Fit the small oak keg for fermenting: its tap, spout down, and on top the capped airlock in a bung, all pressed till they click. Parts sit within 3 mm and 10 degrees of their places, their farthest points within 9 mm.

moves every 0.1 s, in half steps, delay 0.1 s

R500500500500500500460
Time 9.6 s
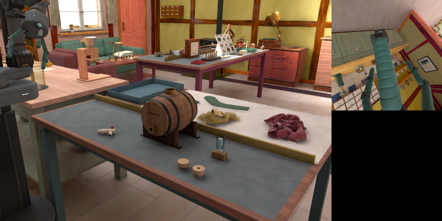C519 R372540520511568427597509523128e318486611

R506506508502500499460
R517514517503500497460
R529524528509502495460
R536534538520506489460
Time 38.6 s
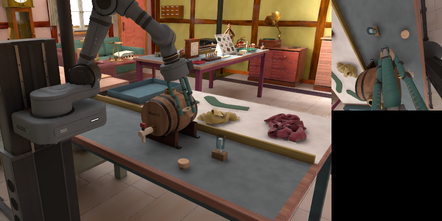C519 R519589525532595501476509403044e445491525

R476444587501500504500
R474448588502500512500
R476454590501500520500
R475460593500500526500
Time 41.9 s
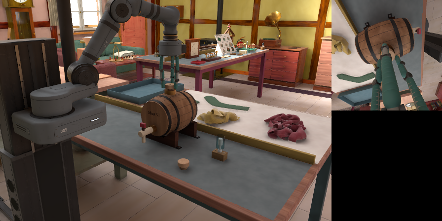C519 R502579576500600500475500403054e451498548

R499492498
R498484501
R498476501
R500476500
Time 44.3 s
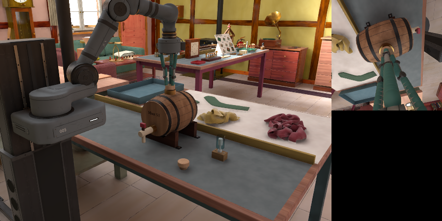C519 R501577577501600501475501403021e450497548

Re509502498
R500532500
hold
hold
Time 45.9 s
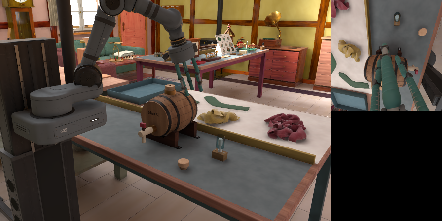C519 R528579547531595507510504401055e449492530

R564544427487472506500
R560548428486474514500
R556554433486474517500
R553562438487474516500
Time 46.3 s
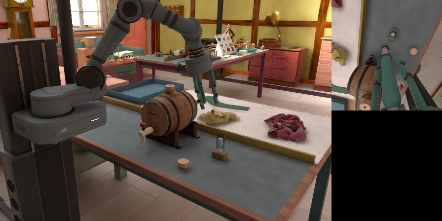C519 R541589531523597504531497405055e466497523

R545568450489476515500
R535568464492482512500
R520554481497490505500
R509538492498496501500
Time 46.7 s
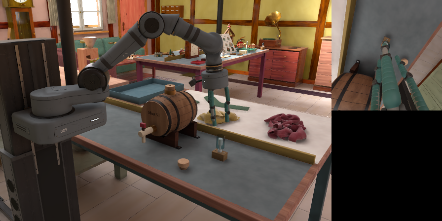C519 R551603522512599499546494411055e485510517

R503518497499498498500
hold
hold
R504510502499500506500
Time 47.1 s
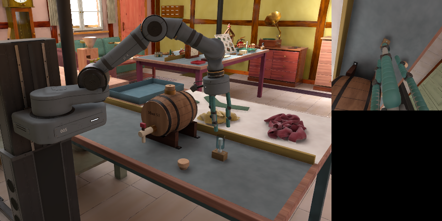C519 R551607521512599499548494412055e488513516

R508526501500498513500
R511544501503496516500
R510554500501496514500
R506554501500496510500
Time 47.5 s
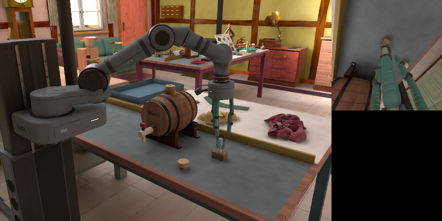C519 R553614521502600500550499413055e494521515

R501548502
R500540500
R500532500
R501518502
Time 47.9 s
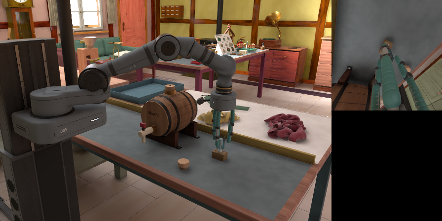C519 R553624521499600500551500414055e499530515

hold
hold
hold
R502500496500500500460
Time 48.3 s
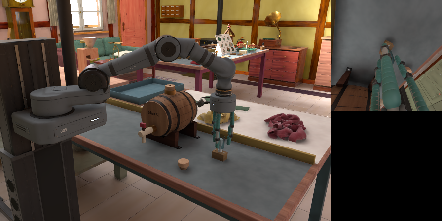C519 R553625522499600500551500414055e499531515

R502500496500500500460
R502500499500500500460
R501500502500500500460
R500500500500500500460
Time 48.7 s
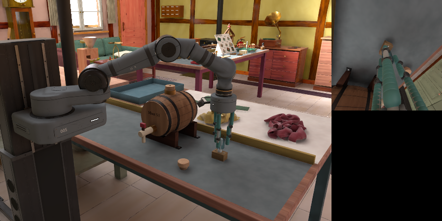C519 R554625521499600500551500414036e499531515

hold
hold
hold
R500484500
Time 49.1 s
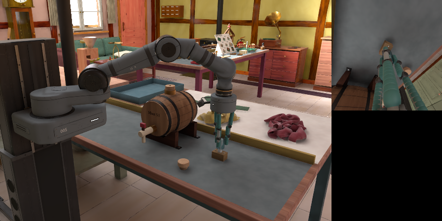C519 R554625521499600500551500414032e500531515

R500466500
R497450503500500497500
R490438510502500496500
R477426529504500489500
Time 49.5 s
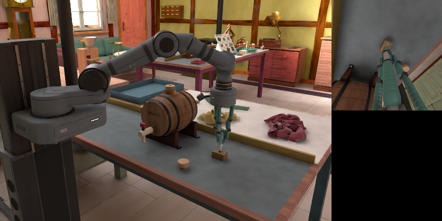C519 R553617521501600500551500414032e498526515

R464418545505500481500e420408532
R454418554505500475500
R449422558507500474500
R449426558508500475500
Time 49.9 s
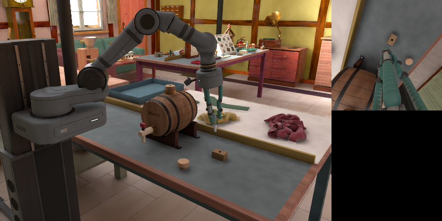C519 R545599532518598505550495414032e481508520

R449428558508500478500
R446430560504500486500
R443432563501500494500
R443436563498500504500
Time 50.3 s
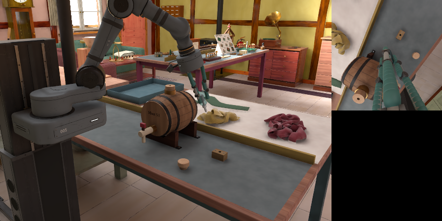C519 R533583544533594509549492413032e458494525

R443438563497500513500
R441440564494500521500
R438442564493500526500
R437444565491500530500
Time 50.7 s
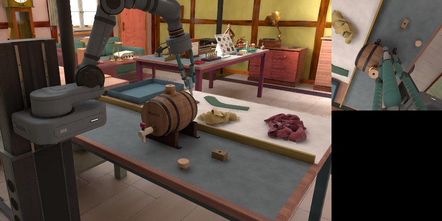C519 R520569558523597507550494414032e448491531

R437446565491502530500
R437456565493502526500
R442470561495500522500
R460496543
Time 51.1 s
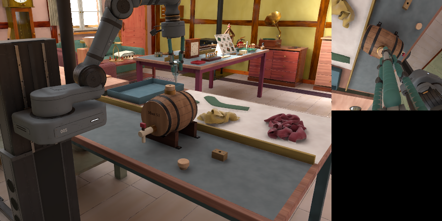C519 R506558572504600501551499414032e453495539

R481518521499500506500
R492518506
hold
hold
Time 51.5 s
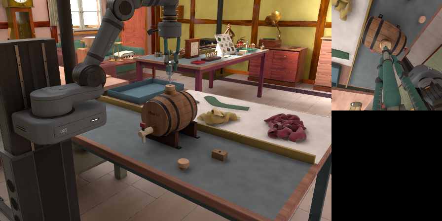C519 R501560577500600500551500414032e454496543

hold
R500502500
R500506500
R500510500
R502510499
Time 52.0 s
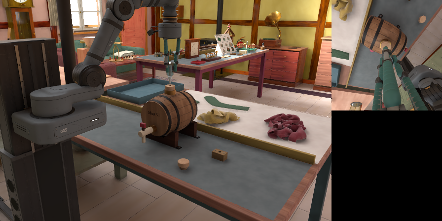C519 R501561576500600500551500414032e454496543

R499510498
R500510500e495500507
R500510500
R500510500
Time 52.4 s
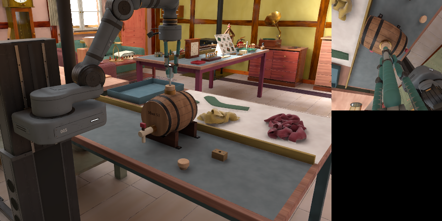C519 R502563576500600500551500414032e453496544

R500510500
R500508500
R500510500
R500510500
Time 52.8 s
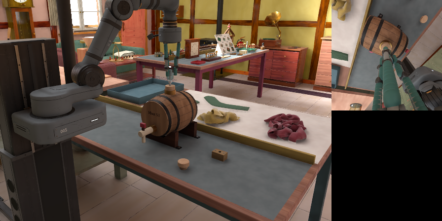C519 R501565576500600500551500414032e453496544

R500510500
R500510500
R500510500
R500510500
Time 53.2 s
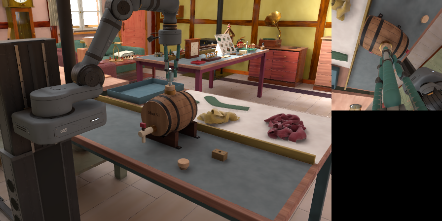C519 R502568576500600500551500414032e453496544

R500510500
R500512500
R500516500
R500520500
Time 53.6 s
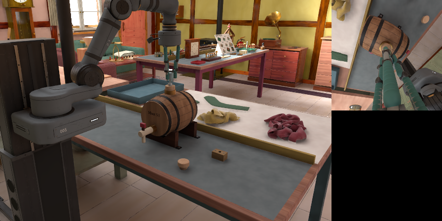C519 R501568576501600500551500414032e452496544

R500520500
R501502502500500500500
hold
R501502502500500500500
